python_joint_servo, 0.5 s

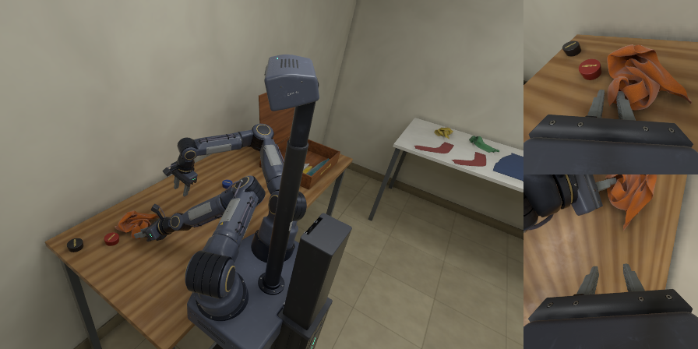R joints 27 60 70 96 -81 81 -29, 524 -111 173, 21 1 -98, 98 1 21, 45. L joints -70 100 -60 103 -136 7 30, 563 83 30, 77 34 -54, 29 -94 -18, 23. Torso joints 591. Base. Camera -321 626 1006, 44 -71 -55, -81 -58 11
right.servo_j([0.464, 1.048, 1.230, 1.670, -1.412, 1.422, -0.513])
right.gripper.move(0.045)
left.servo_j([-1.222, 1.752, -1.048, 1.794, -2.381, 0.125, 0.525])
left.gripper.move(0.023)
torso.move(0.591)
base.move(0.000, 0.000, 0.000)

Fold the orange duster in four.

left.servo_j([-1.192, 1.762, -1.051, 1.766, -2.381, 0.129, 0.518])
